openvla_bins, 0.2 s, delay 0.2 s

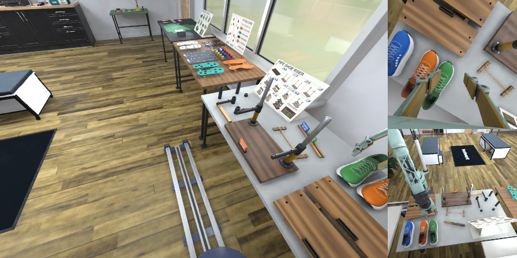R 757 123 615, -1 67 75, -69 -54 47, 79. Base. Head 37 48. Camera 731, 0 -67 -74

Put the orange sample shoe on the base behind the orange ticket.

160 146 124 129 143 145 114 128 128 128 128 128
